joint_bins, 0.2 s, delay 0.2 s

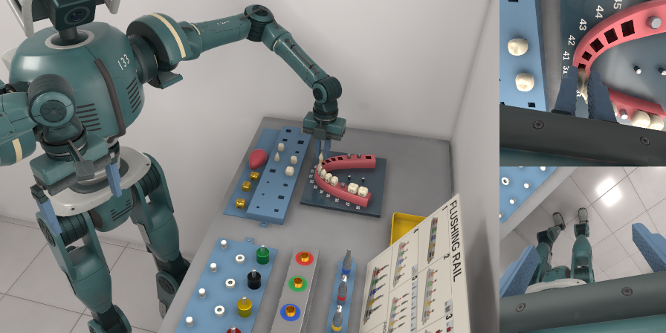R joints 126 54 -100 118 -62 98 -116, 358 -213 370, 0 0 -100, 0 -100 0, 110. L joints 58 85 -79 97 85 -70 -61, 370 497 85, 0 0 -100, 96 29 0, 13. Torso joints 501. Base. Camera 982 -467 923, -54 58 -62, 74 67 -3

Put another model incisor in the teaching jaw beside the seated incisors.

128 128 128 128 128 128 128 255 127 128 127 128 127 130 129 1 128 128 128 128
